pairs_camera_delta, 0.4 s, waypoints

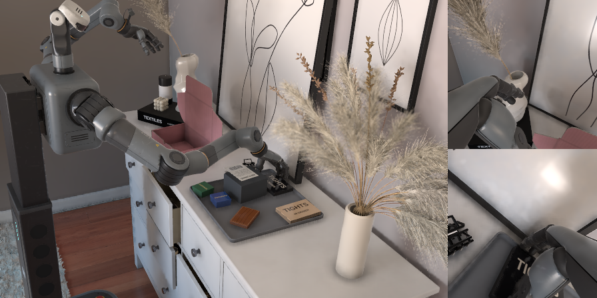R 172 103 1884, -1 90 44, 88 -20 42, 94, tips 17 -8 123, 29 102 125, 6 103 125, -18 102 121. L -292 -413 2035, 58 80 15, -30 38 -87, 96, tips 17 13 122, 29 -106 123, 6 -107 125, -18 -107 121. Base. Camera 1922, 3 -89 -45

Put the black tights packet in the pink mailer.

R: position x=-2 y=+2 z=-1 rotation rx=+0.0 ry=+0.0 rz=+0.3 grip=-3 thumb thumb_x=+0 thumb_y=+1 thumb_z=+0 index index_x=+0 index_y=-2 index_z=+0 middle middle_x=+0 middle_y=-3 middle_z=+0 ring ring_x=+0 ring_y=-1 ring_z=+0 | L: position x=-1 y=+0 z=+0 rotation rx=+0.0 ry=+0.1 rz=+0.0 | base forward=+0 left=+0 turn_left=+0.0
